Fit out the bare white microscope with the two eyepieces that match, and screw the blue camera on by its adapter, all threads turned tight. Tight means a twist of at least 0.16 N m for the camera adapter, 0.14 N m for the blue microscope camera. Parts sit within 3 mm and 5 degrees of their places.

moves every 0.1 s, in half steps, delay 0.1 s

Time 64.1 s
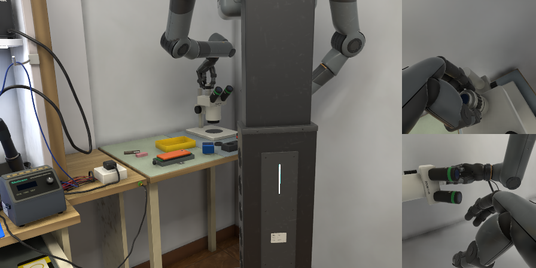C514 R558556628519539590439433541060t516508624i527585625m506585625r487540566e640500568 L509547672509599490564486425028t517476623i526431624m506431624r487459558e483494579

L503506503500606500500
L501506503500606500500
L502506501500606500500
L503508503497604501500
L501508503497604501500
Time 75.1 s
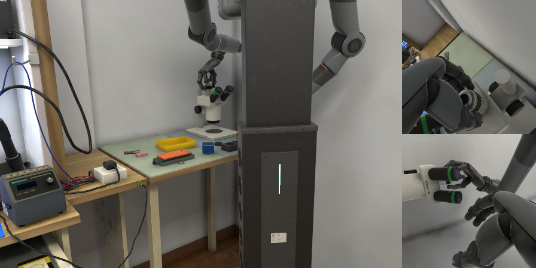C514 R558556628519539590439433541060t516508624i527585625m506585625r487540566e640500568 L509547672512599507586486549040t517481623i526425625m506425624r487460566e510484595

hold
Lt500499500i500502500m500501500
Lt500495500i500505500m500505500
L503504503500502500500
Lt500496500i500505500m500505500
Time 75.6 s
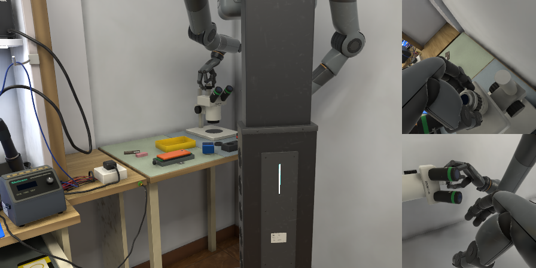C514 R558556628519539590439433541060t516508624i527585625m506585625r487540566e640500568 L509547672512599507586486549034t517479623i526428625m506428624r487460566e510484595

L502504501500502500500t500501500i500505500m500499500
L504504502500504500500t500499500i500501500m500501500
L503504503500508500500t501489498i500504499m500505499r500500498e466510494
L504504502500516500500t501485497i500505498m500507498r500500497
L504504502499526502500t501485497i500506499m500507498r500500497
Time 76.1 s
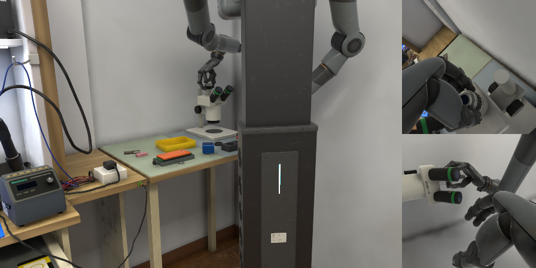C514 R558556628519539590439433541060t516508624i527585625m506585625r487540566e640500568 L509547672513599506589486542030t517477623i526431624m506430624r487460565e508485594

L501504503499548502500t501485497i499507499r500500497
L501502503500570500500t500484496i499508498m500508497r500500497
L501502503500590500500t501482496i499509498m500509497r500500497
L501504503499602502500t501480495i499510498m500510497r500500497e392524451
L501504503499606502500t501478493i499511497m500511496
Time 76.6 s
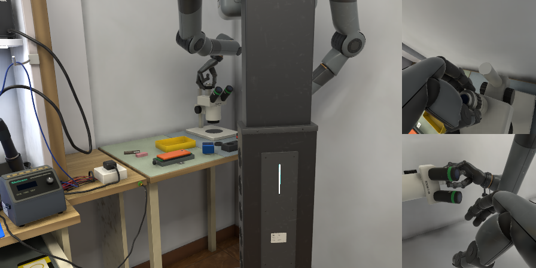C514 R558556628519539590439433541060t516508624i527585625m506585625r487540566e640500568 L509547672514599498598486486029t517476623i525432625m506431624r487460560e499490588

L502504501499606502500t501477493r500499497
L502504501500606500500
L501504503500608500500e394478463
L501504503499608502500r500499499
L501506503499608502500
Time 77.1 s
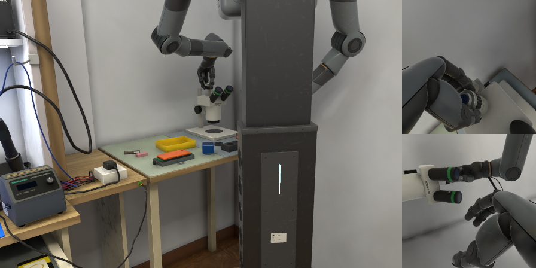C514 R558556628519539590439433541060t516508624i527585625m506585625r487540566e640500568 L509547672506599487542486410028t517476623i525432624m506431624r487459557e476490580

L501506503500606500500
L501506503500606500500
L501508503500606500500
L501508503497604501500
L501508503497600501500e479438539
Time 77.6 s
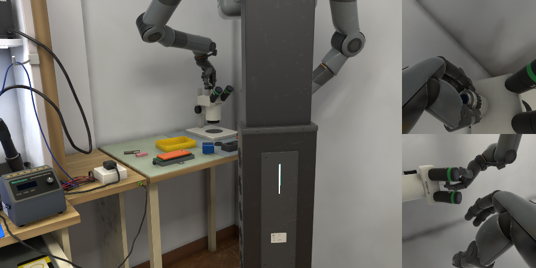C514 R558555628519539590439433541060t516508624i527585625m506585625r487540566e640500568 L509547672492599488448486416028t517476623i525432624m506431624r486458557e462479582

L500508504500598500500
L500508504500598500500
L500508504497602501500
L500510504497606501500
L500510504497608501500
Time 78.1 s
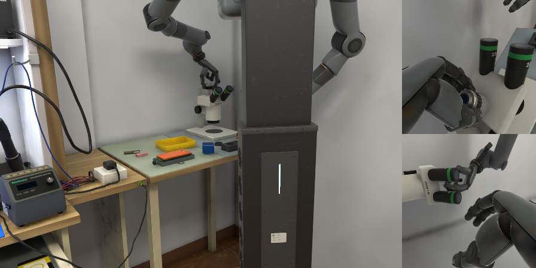C514 R558555628519539590439432541060t516508624i527585625m506585625r487540566e640500568 L509547672486599499401486491028t519475623i526431624m506431624r486458557e467469594

L501508503497594501500t497478494m500509497r500499500
L502508501499568502500
L501506498498540504500t493478494i499514497m500508498
L500506496498518504500
Lt496478493m500505498
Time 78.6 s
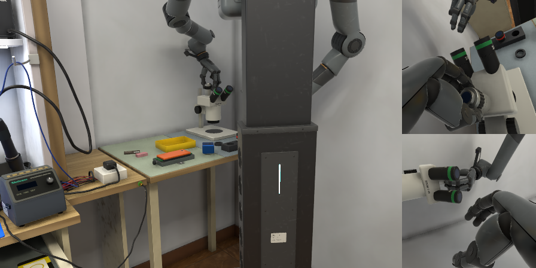C514 R558556629519539590439433542060t516508624i527585625m506585625r487540566e640500568 L510547673489599507415487551027t519476624i526430625m506435623r486457557e485465605

hold
hold
Lt498488497i500507498m500502499
L498506495499500502500t500501500i500501500m500501500
Lt500501500i500499500m500499500
L497506497499498502500t500501500i500499500m500498500
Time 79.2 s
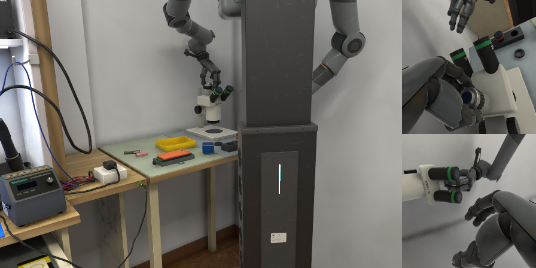C514 R558556629519539590439433542060t516508624i527585625m506585625r487540566e640500568 L510547673489599508415487550030t519478624i526428625m506435623r486457557e485466605

Lt500501500i500498500m500497500
L499498497497498501500t500502500i500498500m500497500
L499472497t499508500i501491500m500489501r500502504
L501448494t499512500i501487500m500482501r500503506
L502450470501482498500t499516500i501484500m500479500r500502507e401488462
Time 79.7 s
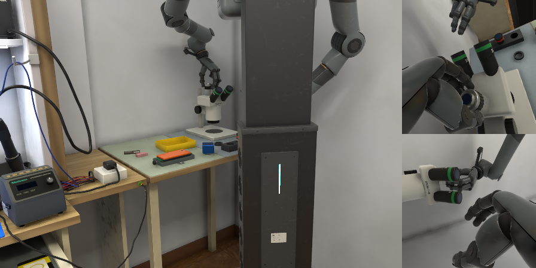C514 R558556629518539590439433541060t516508624i527585625m506585625r487540566e640500568 L509542672488599507414487549048t518485624i527419625m506421624r487459560e480464604

L502464444502460496500t499517500i502484500m500482500r500501505
L497480420500442496500t499515500i501488500m500487500r500500504
L498488408501428494500m500493500
L500494400499422493500
L502494399500420491500
